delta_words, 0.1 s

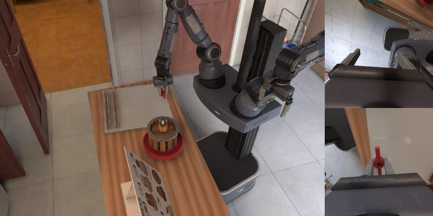R -2 1139 1308, 0 100 1, -97 0 -24, 29. L 446 828 873, 0 100 0, -52 0 86, 110. Base. Camera 1233, 0 69 72, 100 0 0

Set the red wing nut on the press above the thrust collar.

R up 26 near 48 tipaway 0 close 29 B500500500
